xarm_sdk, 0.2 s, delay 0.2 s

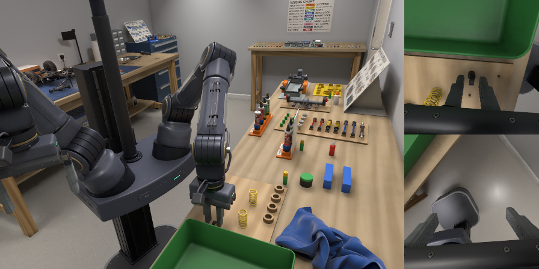R 310 -380 254, 0 1 -100, -39 -92 -1, 110. L 474 -58 47, 0 1 -100, -96 -29 0, 24. Base. Camera 854 -449 589, -64 62 -45, 72 69 -7
right.set_servo_cartesian([310.3, -379.6, 254.2, -179.5, 0.1, -22.7])
right.set_gripper_position(850)
left.set_servo_cartesian([473.8, -57.6, 47.4, 179.9, 0.4, -73.2])
left.set_gripper_position(183)
base.move(0.0, 0.0, 0.0)

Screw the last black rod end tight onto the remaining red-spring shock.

right.set_servo_cartesian([310.1, -379.6, 254.2, -179.5, 0.1, -22.7])
left.set_servo_cartesian([473.8, -58.1, 37.3, 179.9, 0.3, -73.2])
base.move(-0.1, 0.1, 0.0)
